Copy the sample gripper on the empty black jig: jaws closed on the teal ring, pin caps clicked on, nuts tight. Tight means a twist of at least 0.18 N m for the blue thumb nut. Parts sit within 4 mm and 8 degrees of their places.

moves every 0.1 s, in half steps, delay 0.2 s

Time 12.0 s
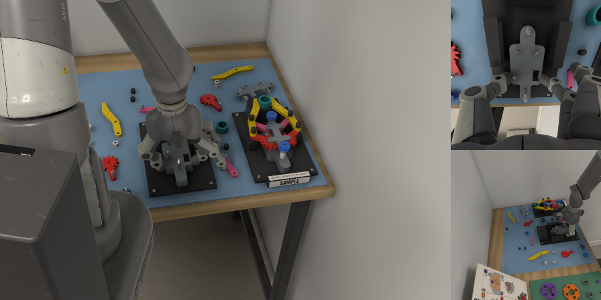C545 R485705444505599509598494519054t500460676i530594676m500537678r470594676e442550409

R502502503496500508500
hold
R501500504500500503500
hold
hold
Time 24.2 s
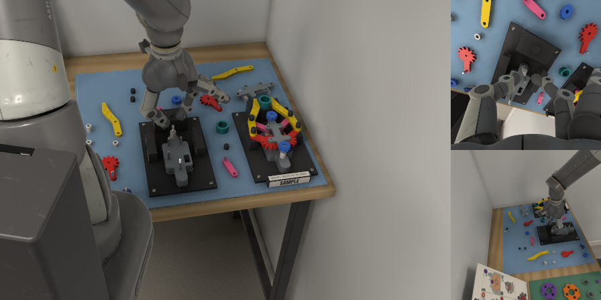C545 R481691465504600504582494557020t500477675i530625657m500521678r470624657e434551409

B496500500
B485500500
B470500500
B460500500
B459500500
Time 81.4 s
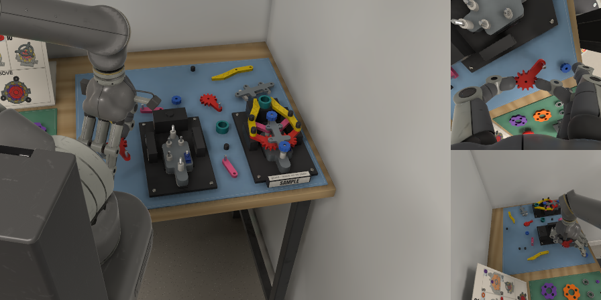C545 R453696448498600495476495403036t500469658i530597675m500528661r470595676e374591404

R566498504499416498500
R566498504499416498500
R568500503499414498500
R565500503499414498500
R565500503499416498500
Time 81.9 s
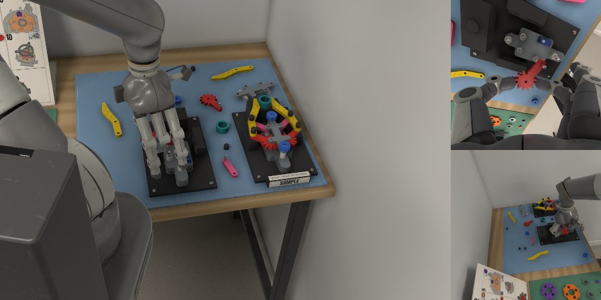C545 R472693449503600494555494417036t500469658i530595676m500528661r470595676e395572412

R562504502500422497500
R552512503500434497500
R536520500500454497500
R517528499502478499500
R504524499500494500500
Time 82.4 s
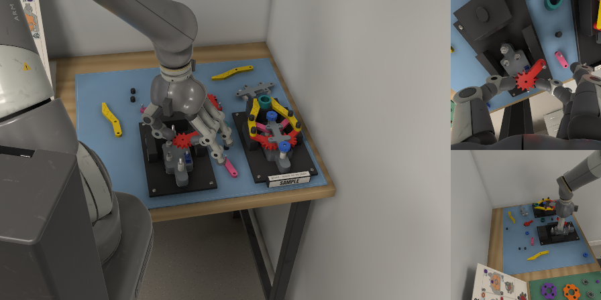C545 R489695449507600497597492475036t500469658i530595676m500528661r470595676e417561416

hold
hold
hold
hold
hold
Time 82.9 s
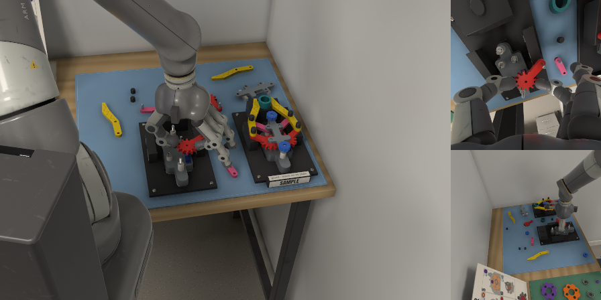C545 R490699449507600497598492481036t500469658i530595676m500528661r470595676e421561419

R497508500502502499500
R496518498
R499520498e498512514
R502516499
R500512500
hold
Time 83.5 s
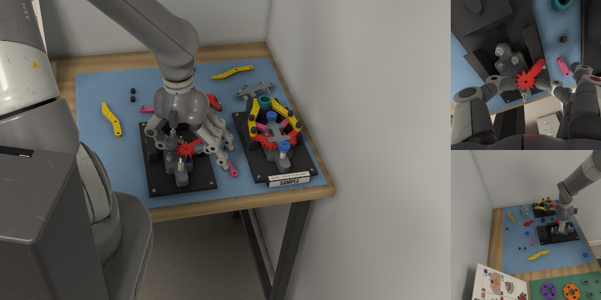C545 R490702449508600498598492480036t500469658i530595676m500528660r470595676e421563420

hold
R500500500
R500496500t500505500
R500496500
hold
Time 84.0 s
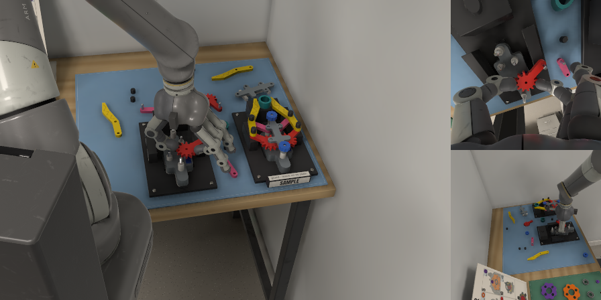C545 R490702449508600498598492480035t500470656i530595676m500528660r470595676e421563421

hold
hold
R501488502500500497500
R500480503501500494500
R498486501
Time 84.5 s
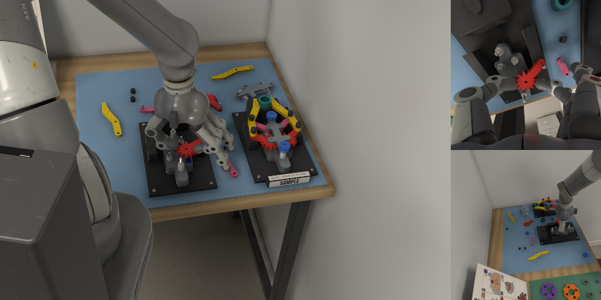C545 R490701449508600498598492480035t500470657i530595676m500528660r470595676e421563420

hold
R503500500
hold
hold
hold
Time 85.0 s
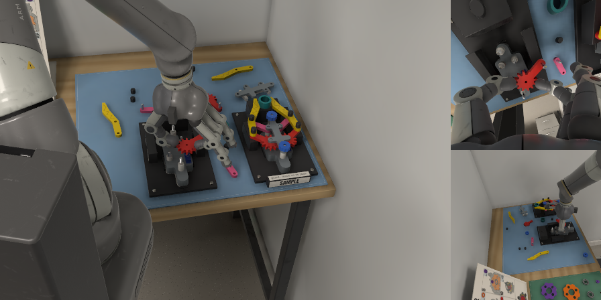C545 R490699449510599498597489480035t500470657i530595676m500528660r470595676e419562418

hold
R500508500
R500516500498500501500
R500520500
R500518500
R499510498
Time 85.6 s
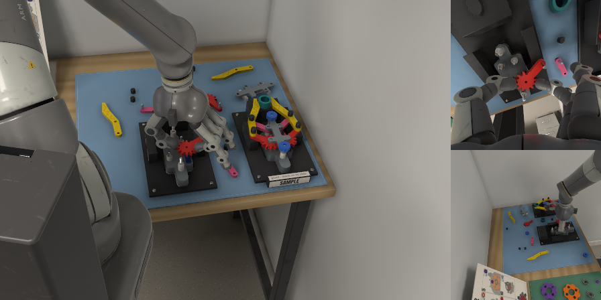C545 R490701449510599498597490480035t500470657i530595676m500528660r470595676e419563420

R499510498
hold
hold
R499502498
R499498498
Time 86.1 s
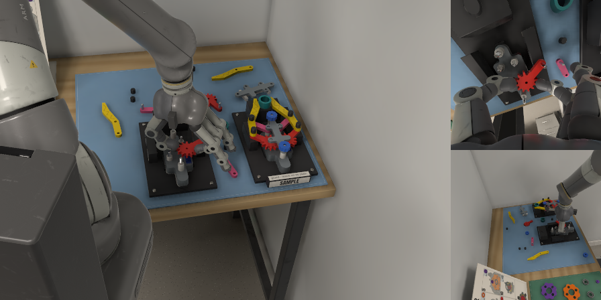C545 R490702450510599498597490480035t500471656i530595676m500528660r470595676e420564421

R502498499
hold
R500500500
hold
hold
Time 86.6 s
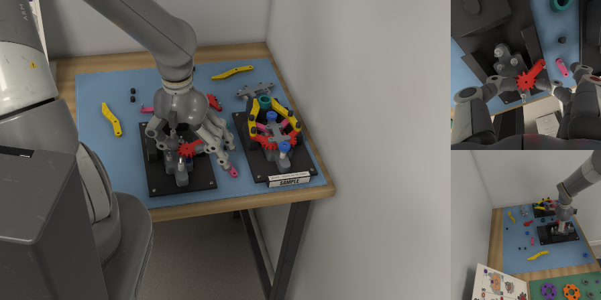C545 R490702449510599498597490480035t500470657i530595676m500528660r470595676e420563420

R500488500502498499500
R502480499
R500484497
hold
hold
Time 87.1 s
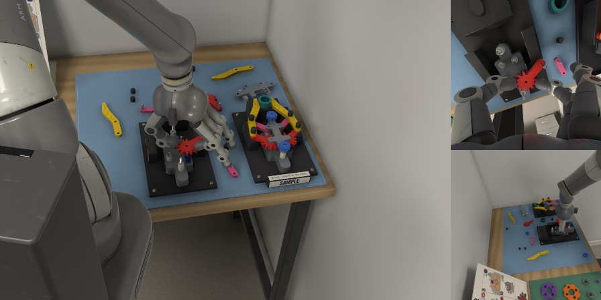C545 R490699449510599499598490481035t500470657i530595676m500528660r470595676e419562418

hold
Rt500505499m500488495
hold
hold
R500508500499500498500
R500516500
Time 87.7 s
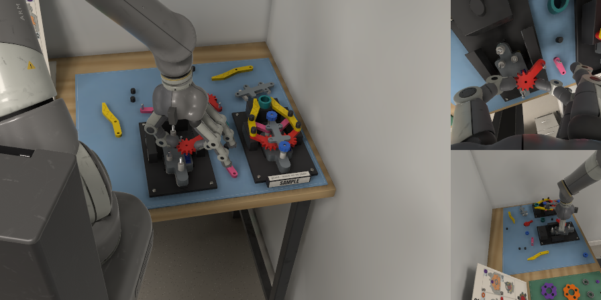C545 R490699449510599498598489481035t500470658i530595676m500528660r470595676e419562418

R500520503
R500518500
R500510500
hold
R500500500
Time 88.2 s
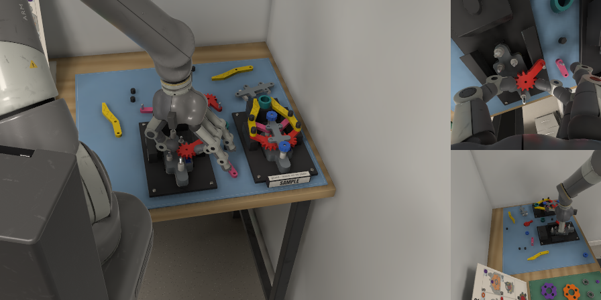C545 R490703449511599498597489481035t500470658i530595676m500527660r470595676e419564421

hold
hold
Rt500504499m500492497
Rt500501500m500498499
Rt500499500m500501500
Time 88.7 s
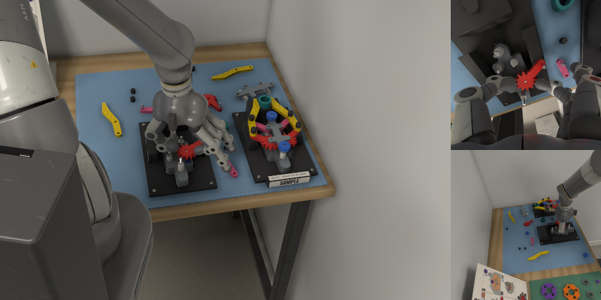C545 R490703449511599498597489481035t500470658i530595676m500527660r470595676e419564421

Rt500497500m500502500
Rt500496500m500504500
Rt500495500i500502499m500505500r500502499
Rt500495501i500515492m500506501r500515492
Ri500520489r500519489
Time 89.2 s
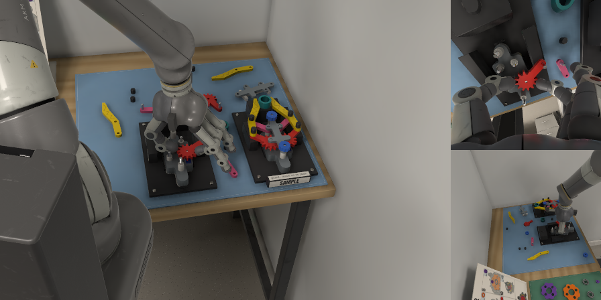C545 R490703449511599498597489481038t500468658i530595676m500529660r470595676e419564421

Ri500520488r500519488
R500498500i500515489r500516489
R500486500i500510492r500511491
R500460500i500506494r500507494
R502444506500504500500t500506499i500504496m500494499
